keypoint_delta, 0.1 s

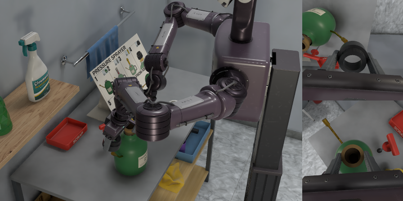R -72 1224 1477, -48 83 -29, -52 0 86, 53. L -136 1167 1315, -26 96 14, -48 -1 -88, 66. Base. Camera 2220, 0 60 80, 100 -1 0

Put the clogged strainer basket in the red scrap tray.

R501464501494499508505499491 L500500500505500508495500491
